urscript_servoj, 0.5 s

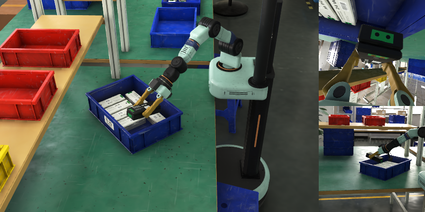R joints -52 41 84 91 -8 98, 408 400 141, 61 55 -57, -65 76 4, 49. Torso joints 616. Camera 190 1581 1038, 10 -80 -59, -99 -10 -3
servoj([-0.9152, 0.7154, 1.4705, 1.5873, -0.1442, 1.7026])
rq_move(129)
set_torso([0.616])

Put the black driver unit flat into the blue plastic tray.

servoj([-0.9017, 0.8504, 1.3358, 2.1698, -0.2069, 1.1221])
rq_move(192)
